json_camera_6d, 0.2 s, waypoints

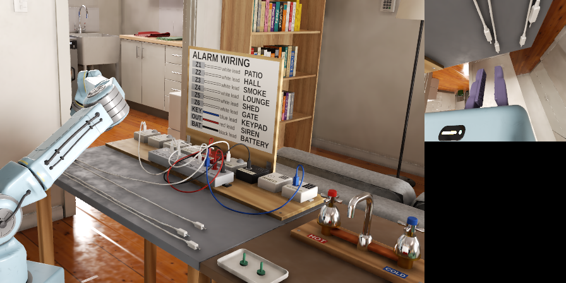R -477 -39 1688, -41 79 46, -67 9 -74, 17. Base. Camera 1344, 4 -96 -28
{"arm": {"position": [-0.477, -0.039, 1.688], "rotation": [0.621, 0.608, -0.494, -0.671, 0.087, -0.737], "gripper": 0.017}, "base": [0.000, 0.000, 0.000]}

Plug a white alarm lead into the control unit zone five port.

{"arm": {"position": [-0.511, -0.013, 1.706], "rotation": [0.567, 0.665, -0.487, -0.731, 0.134, -0.669], "gripper": 0.017}, "base": [0.000, 0.000, 0.000]}
